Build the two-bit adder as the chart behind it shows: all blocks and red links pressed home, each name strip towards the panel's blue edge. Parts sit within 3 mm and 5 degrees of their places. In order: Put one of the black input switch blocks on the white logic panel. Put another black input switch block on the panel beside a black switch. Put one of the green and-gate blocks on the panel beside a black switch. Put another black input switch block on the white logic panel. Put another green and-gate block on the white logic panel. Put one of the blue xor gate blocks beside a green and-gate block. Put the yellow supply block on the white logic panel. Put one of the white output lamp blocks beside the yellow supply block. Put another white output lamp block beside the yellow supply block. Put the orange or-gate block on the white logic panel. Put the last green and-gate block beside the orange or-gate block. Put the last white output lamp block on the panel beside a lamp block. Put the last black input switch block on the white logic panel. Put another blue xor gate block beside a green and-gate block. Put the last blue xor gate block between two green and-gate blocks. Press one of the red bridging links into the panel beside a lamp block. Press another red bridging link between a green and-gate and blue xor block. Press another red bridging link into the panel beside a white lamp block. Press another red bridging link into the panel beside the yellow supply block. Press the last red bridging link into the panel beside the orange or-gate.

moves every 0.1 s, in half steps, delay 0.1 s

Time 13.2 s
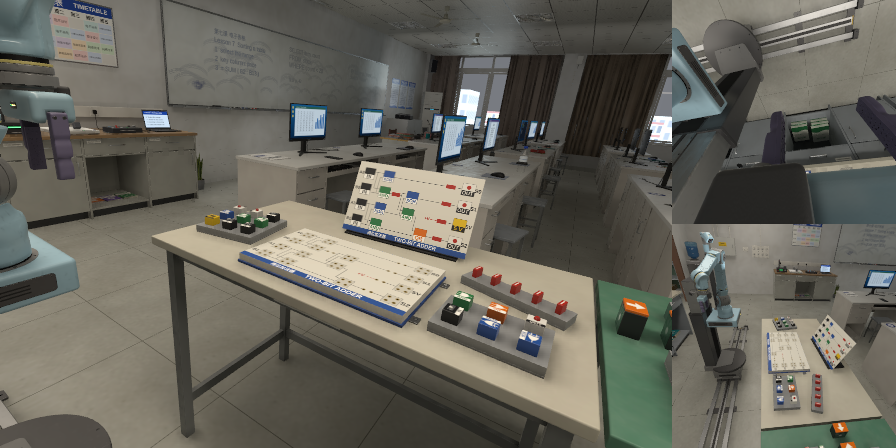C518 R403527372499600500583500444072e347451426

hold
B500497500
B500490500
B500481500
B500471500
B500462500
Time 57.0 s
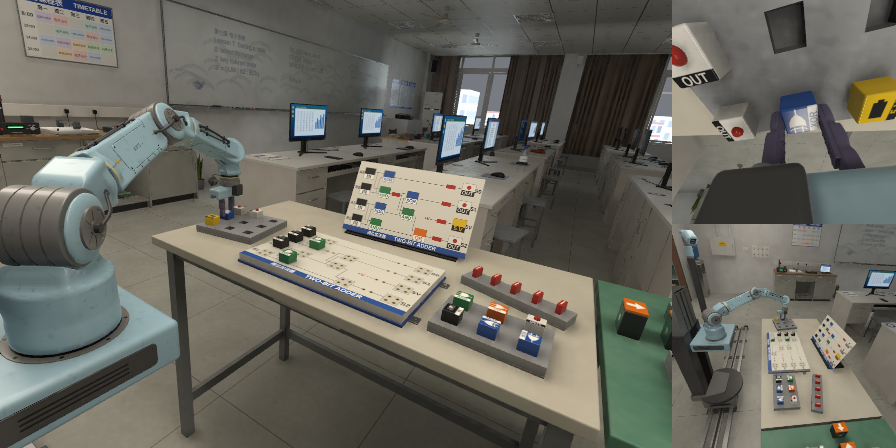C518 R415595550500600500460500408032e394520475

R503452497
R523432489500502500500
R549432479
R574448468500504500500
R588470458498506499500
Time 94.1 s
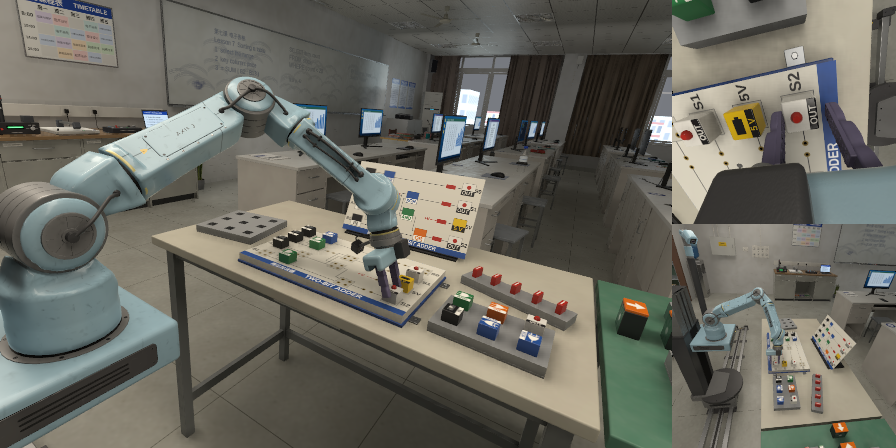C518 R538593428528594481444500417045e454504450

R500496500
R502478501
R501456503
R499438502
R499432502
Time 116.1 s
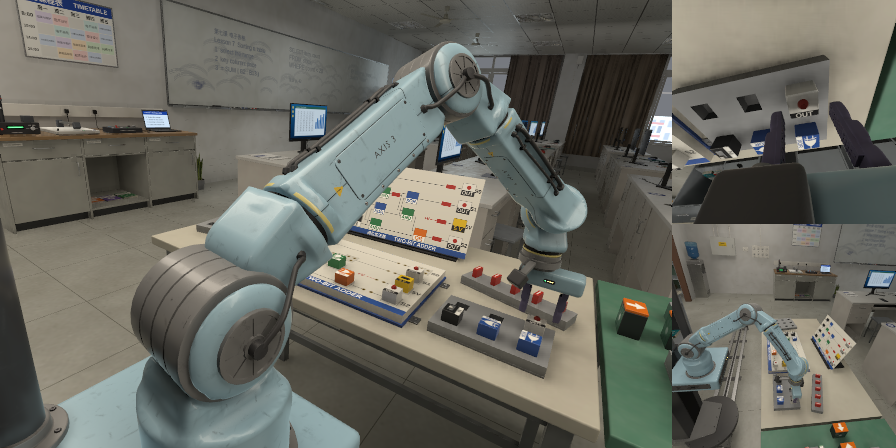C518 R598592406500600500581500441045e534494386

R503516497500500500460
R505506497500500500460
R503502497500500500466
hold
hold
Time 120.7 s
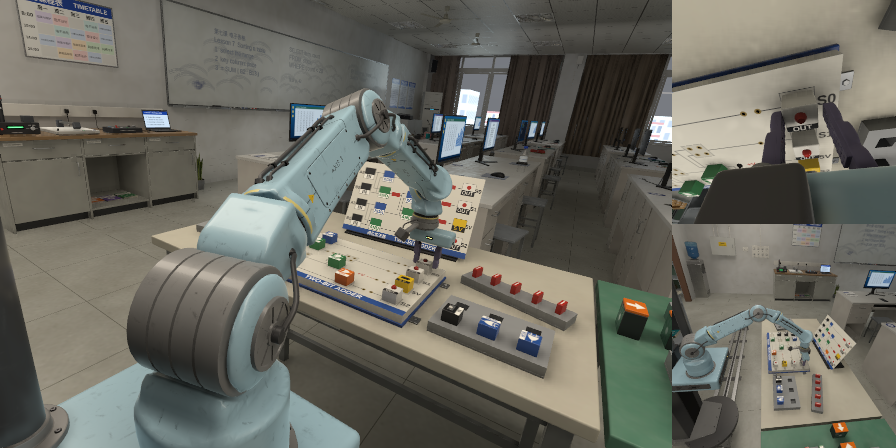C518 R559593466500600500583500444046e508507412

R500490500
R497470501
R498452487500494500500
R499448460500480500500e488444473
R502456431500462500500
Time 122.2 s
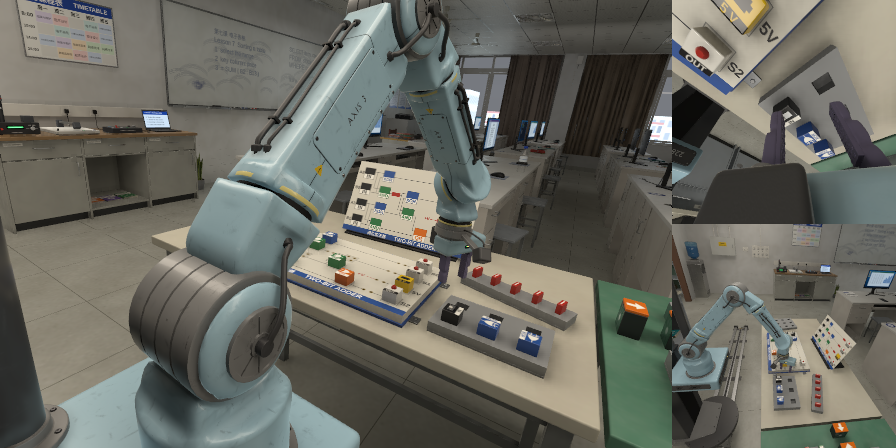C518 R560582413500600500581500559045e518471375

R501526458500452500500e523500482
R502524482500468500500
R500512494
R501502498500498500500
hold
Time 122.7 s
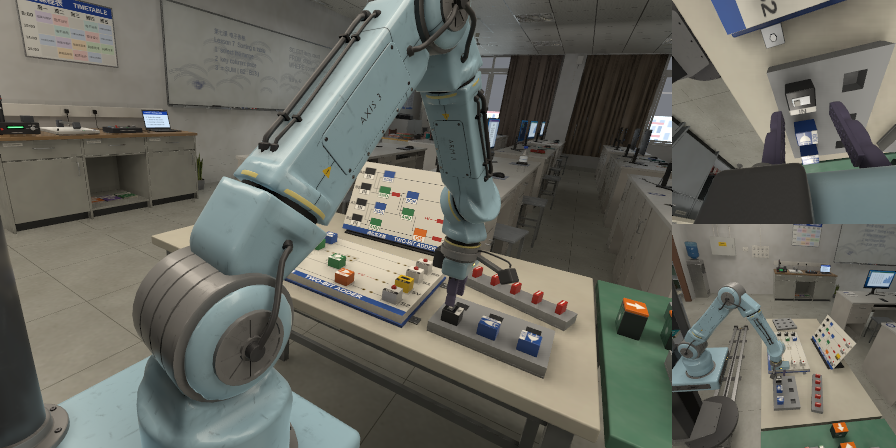C518 R560587405500600500558500581045e521471372

hold
R502518501
R504534499
R504536501
R501530503500500500460
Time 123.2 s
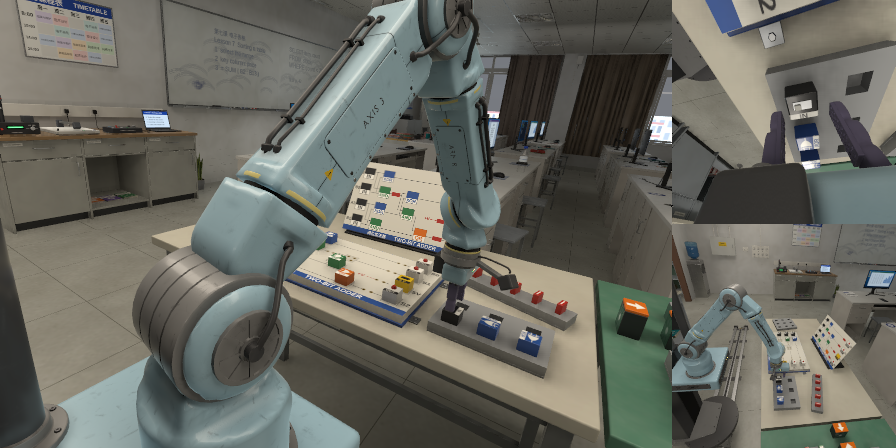C518 R561592405500600500559500581045e524475374

R501518503500500500460
R503506503500500500460
R503500503500500500466
R501502503
hold
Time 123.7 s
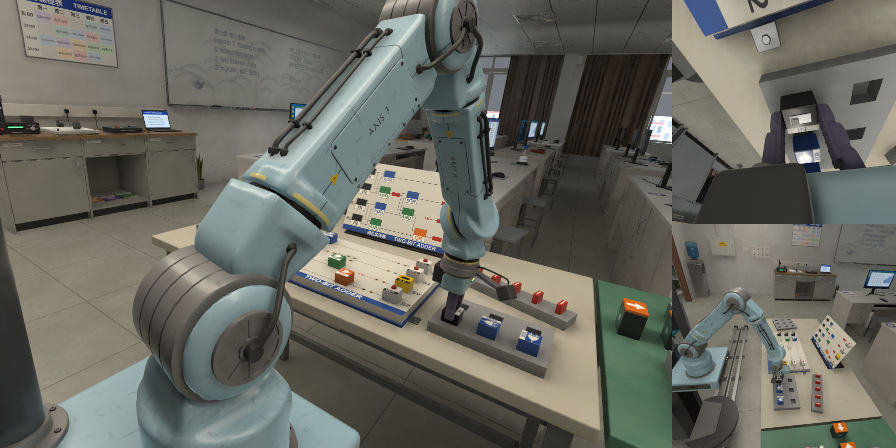C518 R561595405500600500559500581032e526476375

hold
R498478499
R495454503
R479438514500504500500
R459434529500512500500
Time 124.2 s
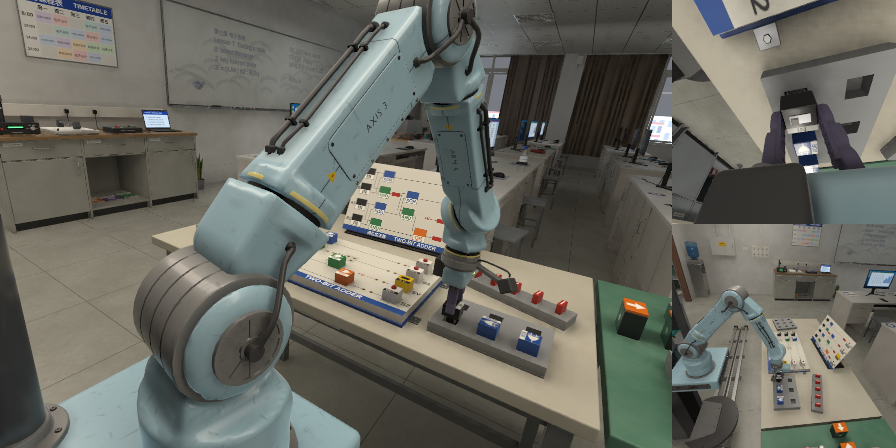C518 R560588406500600500559500581032e521472373

R436448542500520500500
R422470552500528500500
R415488558500532500500
R416496557499534502500
R416500557499536502500e439502537
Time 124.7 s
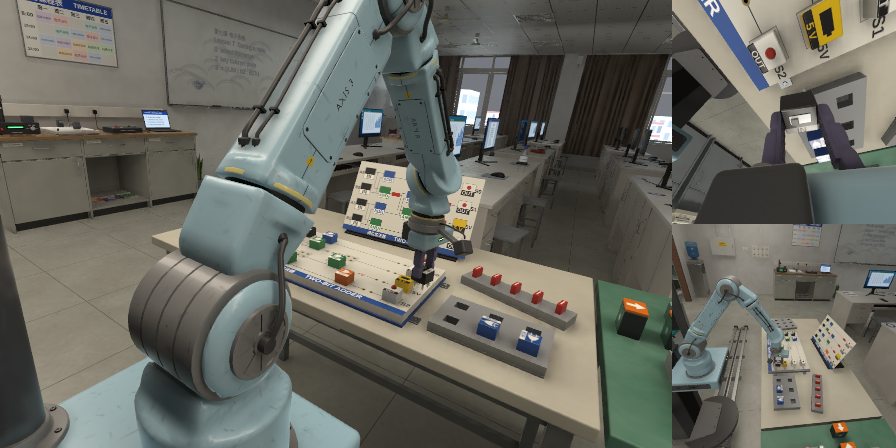C518 R541579419500600500576500565032e504467378

R414500558500536500500
R413500560500534500500
R415500559500534500500
R415500558500534500500
R414500558500536500500
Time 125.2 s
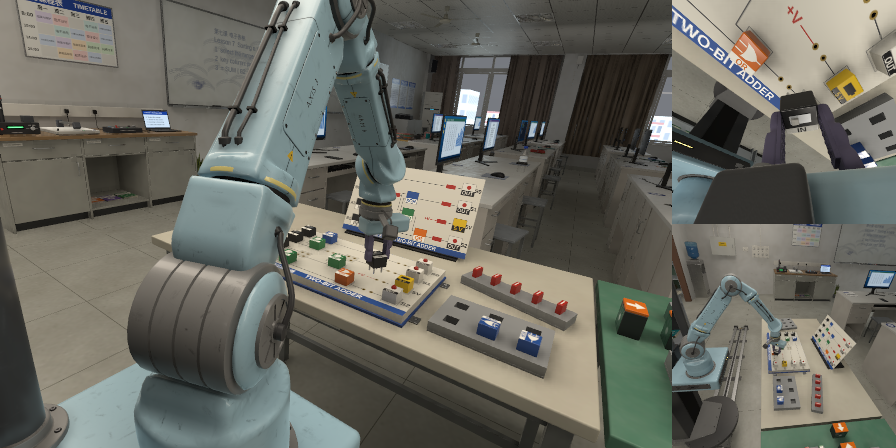C518 R518579435500600500593500536032e488469387

R415500558500536500500
R414502558500534500500
R414500556500534500500e432522526
R416500557500534500500
R413500560500536500500
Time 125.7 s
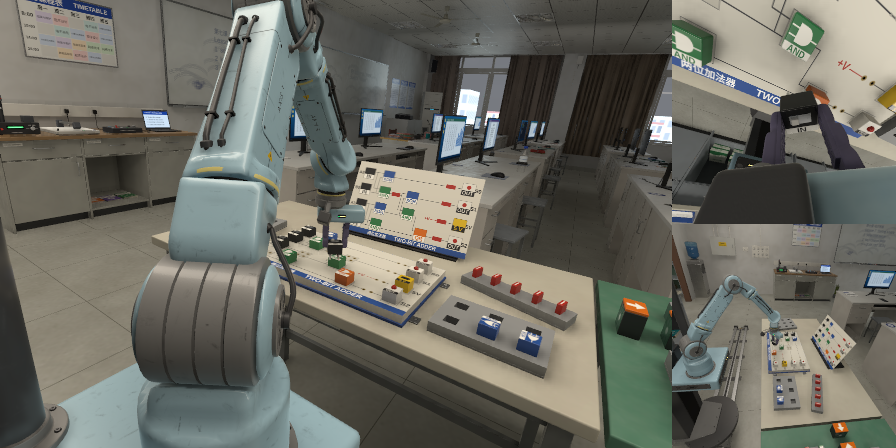C518 R495579451500600499600500503032e470474395

R416500557500536500500
R414500556499534502500
R414500558500534500500
R415504559500534500500
R416510557502534501500
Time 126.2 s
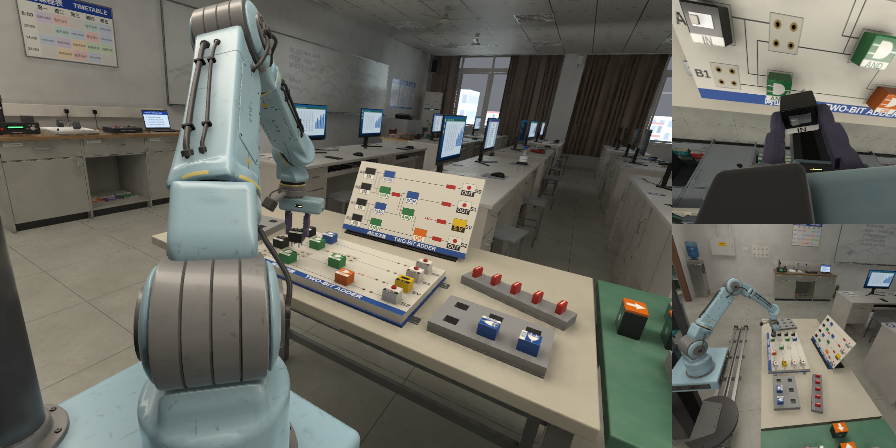C518 R472579467501600499595499470032e455484402

R424524553502534501500e444556528
R435534544500532500500
R456540530500522500500
R480536515502514501500
R494522504
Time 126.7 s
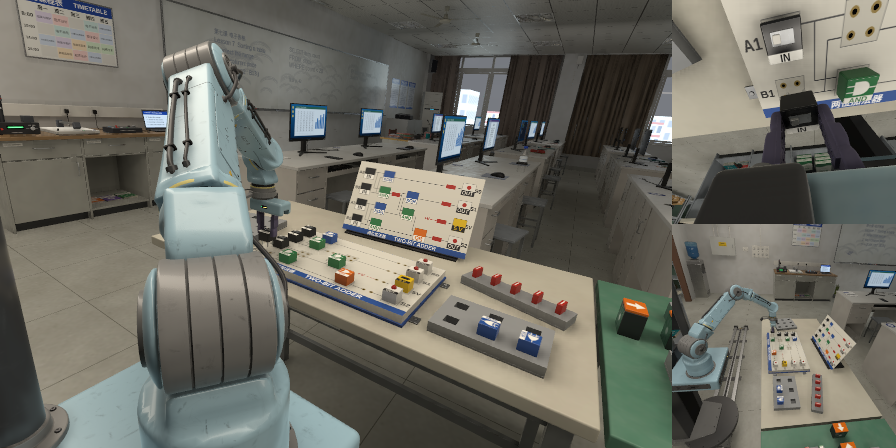C518 R455587479501600499584499446032e444497408

R500506500500502500500
R501500498
hold
hold
R501506498
R499510497
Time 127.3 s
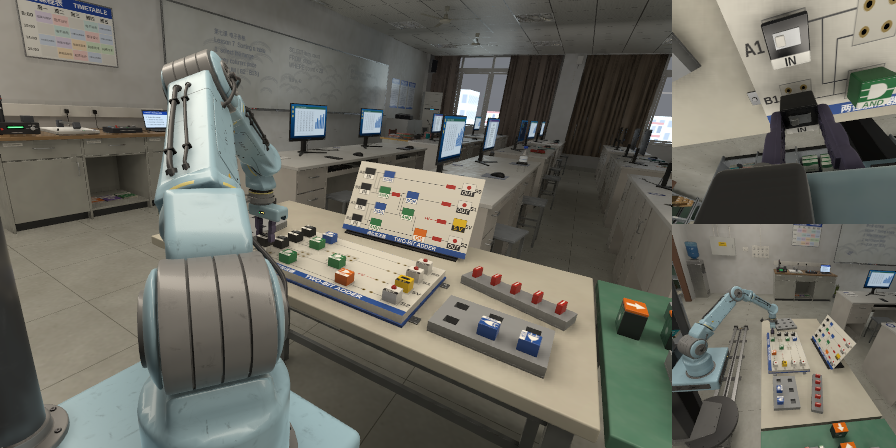C518 R455588479501600499583499444032e444497408

R499516497
R501520498
R502524501
R500524500499500502500
R500522500
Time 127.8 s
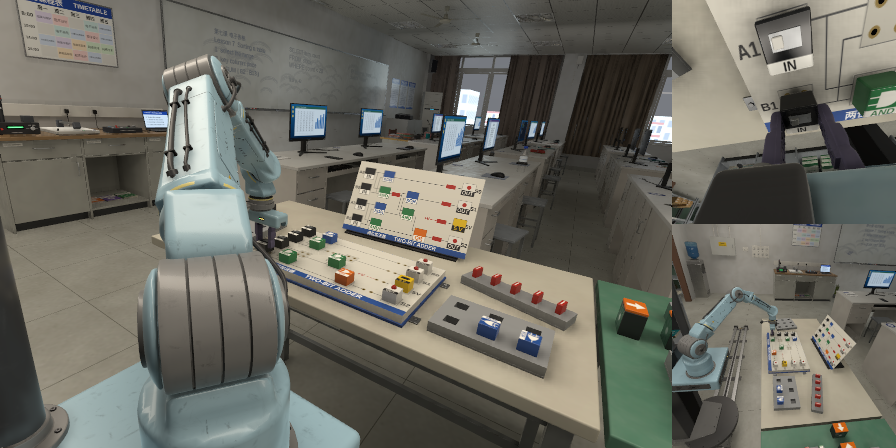C518 R455594478500600499583499444032e444500410

R500520500
R500508500
R500496500
R500494500
hold
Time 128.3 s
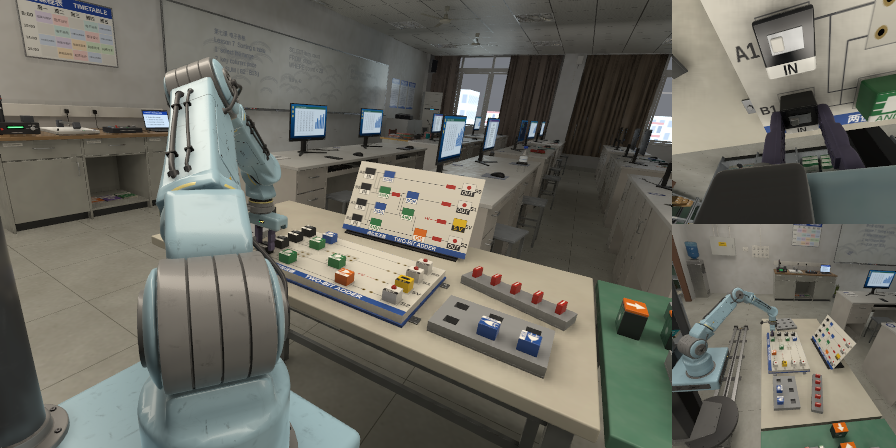C518 R455594478500600499583499444032e444500410

hold
R500494500500500500513
hold
hold
hold
R500488500
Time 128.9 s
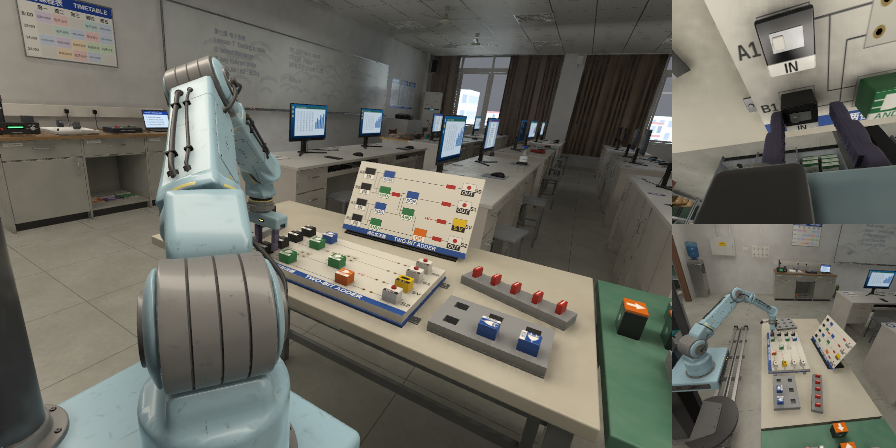C518 R454593478500600499583500444045e444499410

R497466501
R511450491
R540446473
R569458457
R582476449
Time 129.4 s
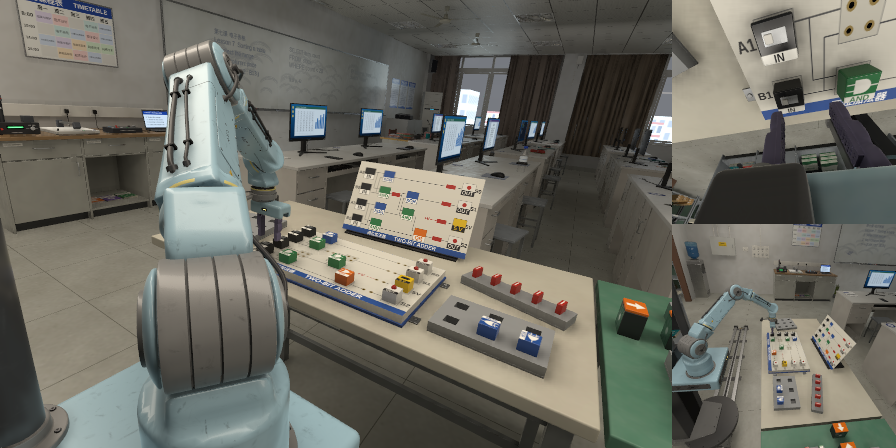C518 R460583475500600499583500444045e449489404

R586492444e537458478
R588498443e538464481
R588498443500502500500
R590500445
R588500445
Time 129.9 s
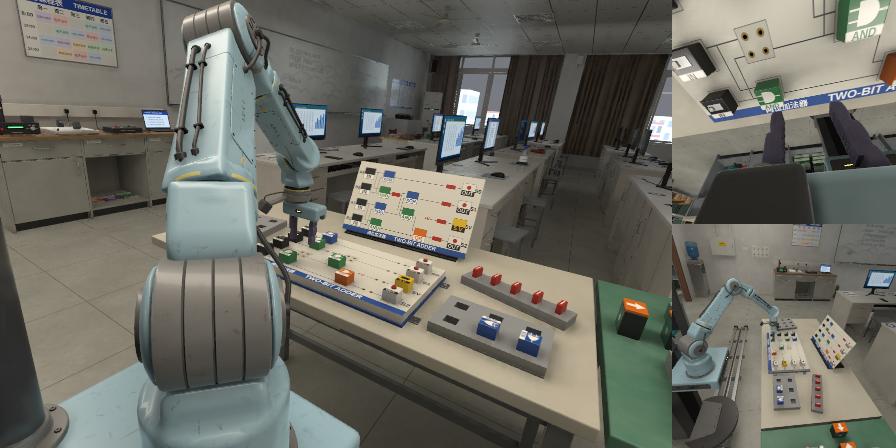C518 R484581459500600500582500443045e461479399

R588500443
R591498441
R588500445
R588500445
R588500443e547488486
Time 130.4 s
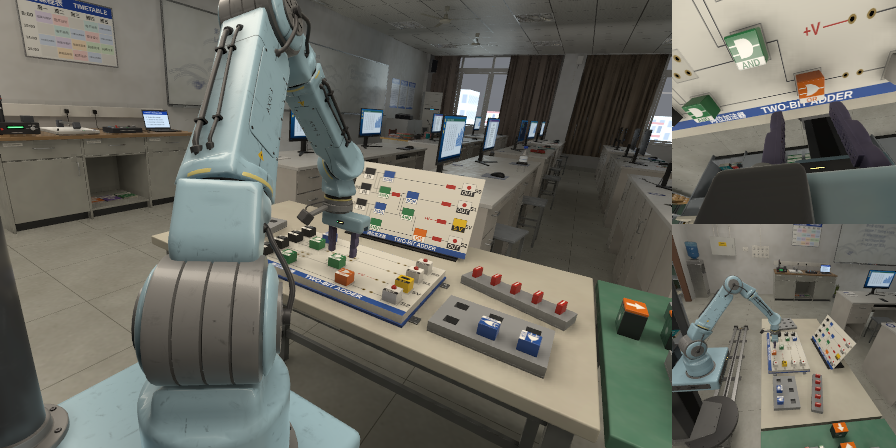C518 R508581444499600500583500444045e476473394

R588500443500502500500
R586502444
R588500443
R588498445
R588500445
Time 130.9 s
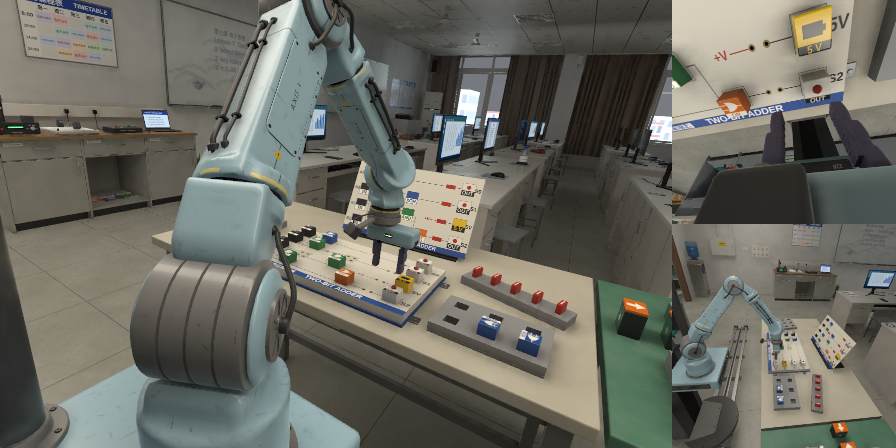C518 R532581428499600500582501443045e491471389

R588500443
R589500441
R588500445501502498500
R588500445e552510488
R588500445
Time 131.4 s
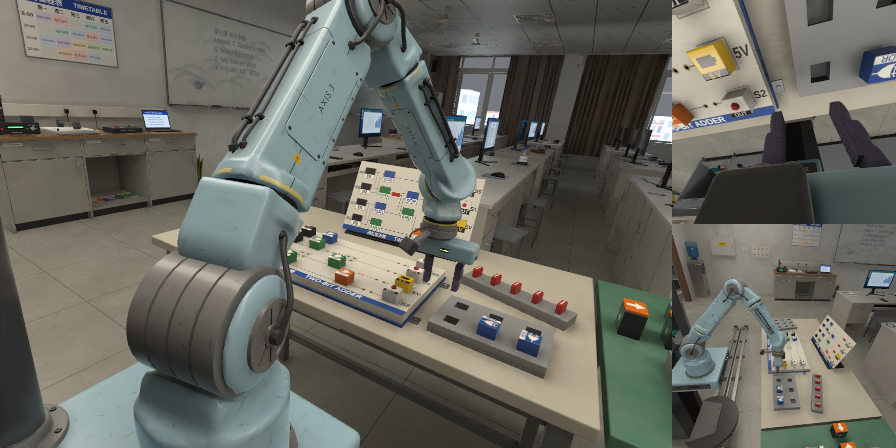C518 R556581412499600500582500442045e507472384

R588500443
R588502443
R586508444
R580514448500502500500
R566520459
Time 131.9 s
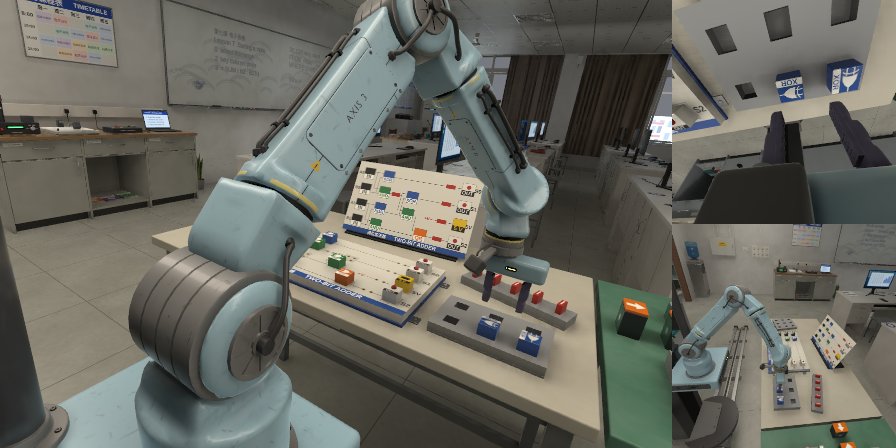C518 R580582396499600500581501442045e523477378

R540526475
R521522488
R508512494
hold
hold
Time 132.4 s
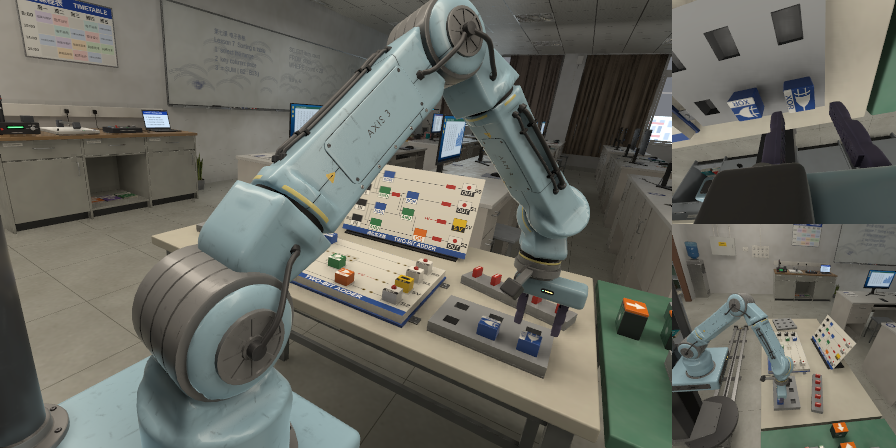C518 R588587391499600500581501442045e529481378

hold
R499518504
R499536504
R501538503
R503530499500500500460
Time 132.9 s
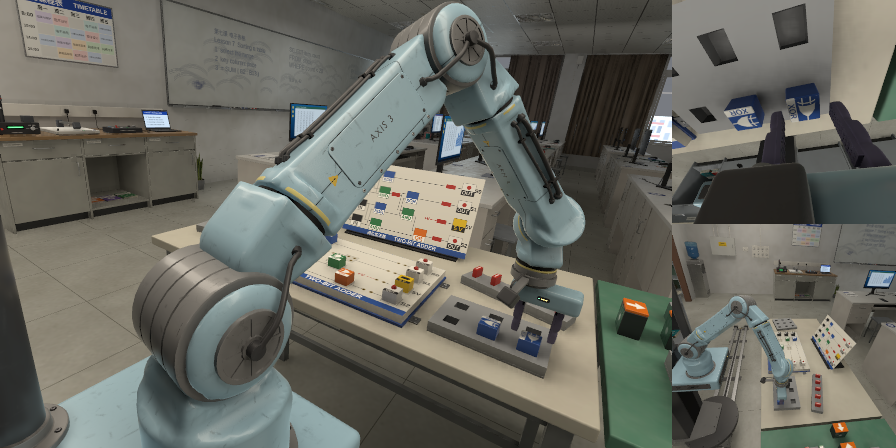C518 R588593392499600500581501442045e531484379

R503518497500500500460
R503508497498500499460
R503500499500500500464
R500500500500500500500
R501500498
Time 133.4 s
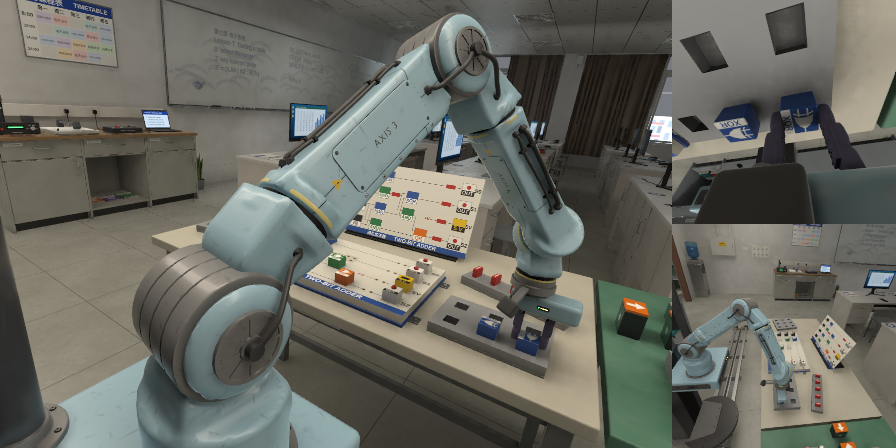C518 R588595391499600500581500442032e533485379

hold
hold
hold
R500476500
R497452503500498500500
R480436521500492500500e458466499
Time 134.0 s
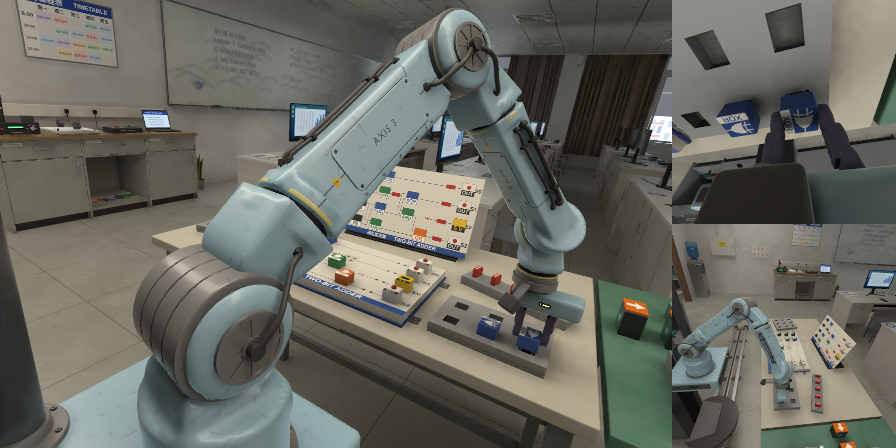C518 R588590391500600500581500442032e530482378

R461434542500484500500
R442450561500472500500
R433472569500462500500
R428490577500458500500
R428496579500458500500
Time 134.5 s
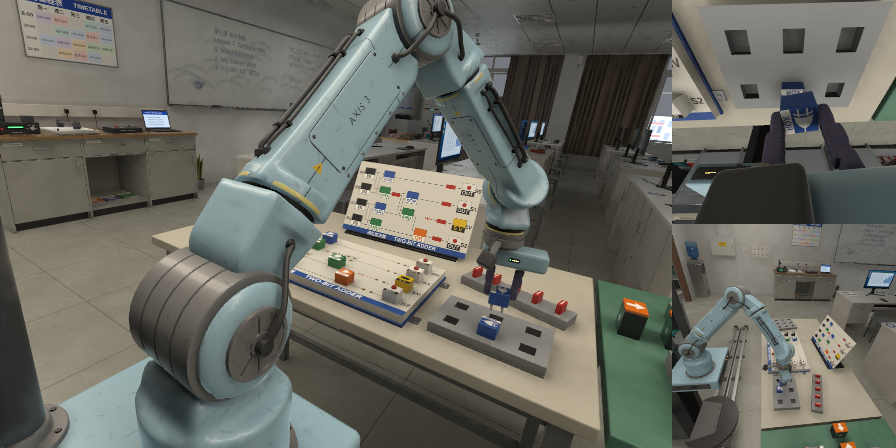C518 R573579408500600500594500467032e517475381

R428498579500456500500
R426500579500456500500
R426500579500456500500e462504527
R428500577500458500500
R426500577499458502500
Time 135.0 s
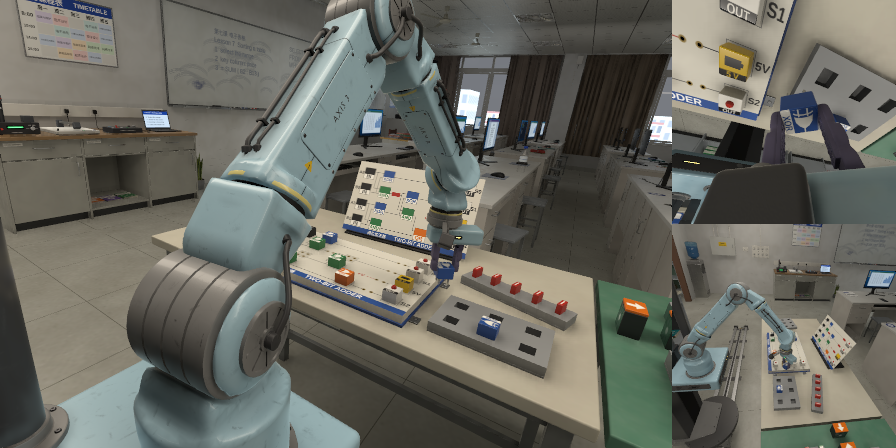C518 R553579429500600499600500508032e507475387

R426500577499458502500
R428500579500458500500
R428500577502458501500
R426500579502456501500
R428502577500458500500
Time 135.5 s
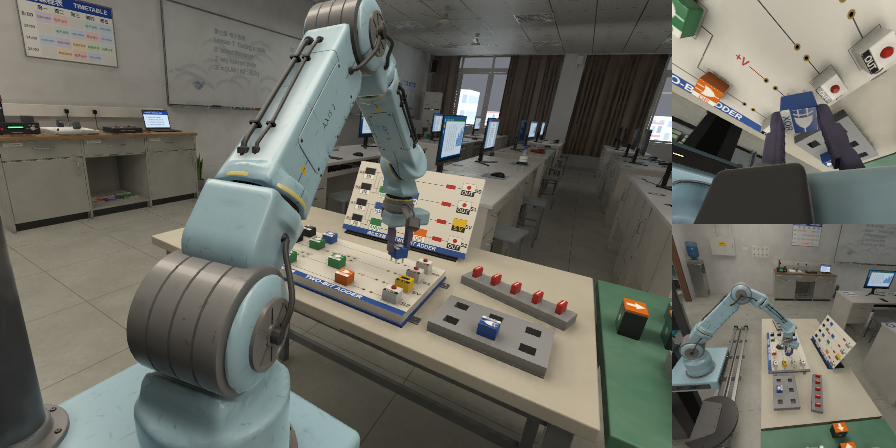C518 R533578451500600499588501547032e500479395

R426504579500458500500
R426508577500456500500e470532539
R433522570502458501500e474538542
R441536563502460501500
R464540539500470500500
